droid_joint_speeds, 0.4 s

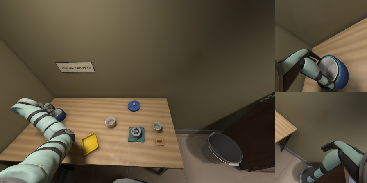R joints 46 126 -30 126 -94 56 -158, 424 -373 339, 0 0 -100, 100 0 0, 81, tips 13 -10 103, 18 89 104, 3 90 105. L joints 43 29 78 73 146 91 121, 417 705 70, 0 0 -100, -75 -66 0, 54, tips 12 6 105, 13 -83 106, 5 -37 54. Torso joints 205. Base. Camera 170 19 603, 72 17 -68, 20 -98 -4

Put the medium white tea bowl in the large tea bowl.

[0.00, 0.00, 0.00, 0.00, 0.00, 0.00, 0.00, 0.00, 0.000, 0.000, 0.000, 0.000, 0.000, 0.000, 0.000, 0.000, 0.000, -0.05, -0.11, -0.18, 0.38, -0.10, 0.40, -0.07, 0.41, 0.000, -0.011, 0.001, 0.000, 0.010, 0.000, 0.000, -0.001, 0.015, 0.000, 0.000, 0.000, 0.000]
